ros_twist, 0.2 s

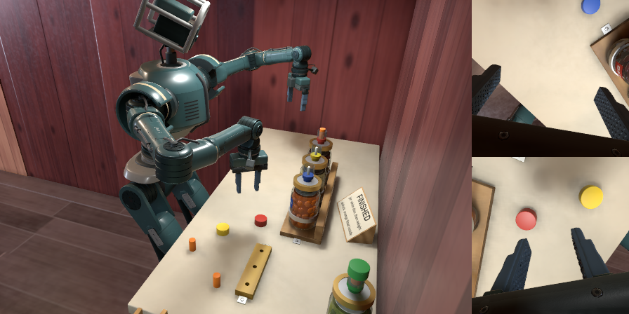R 366 -158 164, 0 1 -100, -83 -56 -1, 48. L 404 381 278, -1 0 -100, 63 -77 0, 110. Base. Camera 653 -1095 791, -29 83 -47, 94 34 2

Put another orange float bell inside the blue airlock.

right_twist: {linear: {x: -0.136, y: -0.174, z: -0.106}, angular: {x: 0.01, y: -0.02, z: -0.02}}
right_gripper: {position: 0.048}
left_twist: {linear: {x: 0.000, y: 0.000, z: 0.000}, angular: {x: 0.00, y: 0.00, z: 0.00}}
left_gripper: {position: 0.110}
cmd_vel: {linear: {x: 0.000, y: 0.000}, angular: {z: 0.00}}
